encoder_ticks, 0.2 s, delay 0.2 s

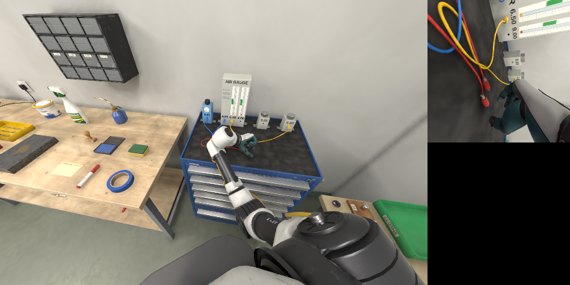R joints 22 8 87 -50 -100 19, 420 -431 35, -49 -47 -73, 65 -76 5, 20, tips 15 22 124, 15 71 125, 6 44 74, -10 40 66, -21 39 59. Torso joints 427. Base. Camera 67 -41 574, 64 -32 -70, -44 -90 0
2296,2135,3042,1477,910,2269,20,15,22,124,15,71,125,6,44,74,-10,40,66,-21,39,59,427,0,0,2048

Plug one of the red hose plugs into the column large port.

2269,2144,3035,1490,928,2295,21,15,22,124,15,72,125,6,44,74,-10,40,65,-21,39,59,427,0,0,2048
